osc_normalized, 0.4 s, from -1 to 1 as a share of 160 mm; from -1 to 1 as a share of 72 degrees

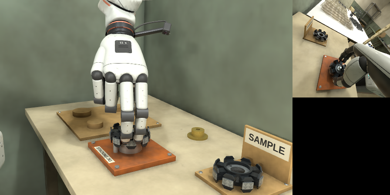R 436 191 66, -3 -1 -100, -2 -100 1, 78, tips 22 15 177, 34 114 178, 9 114 178, -14 60 81, -31 59 73. Camera 374 -414 290, 15 95 -26, 99 -15 2

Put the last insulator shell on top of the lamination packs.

[0.000, 0.001, -0.002, 0.000, 0.000, 0.000, -0.16, 0.002, -0.054, 0.002, 0.002, 0.026, 0.001, 0.000, 0.032, 0.004, 0.000, 0.000, 0.000, 0.000, 0.000, 0.000]
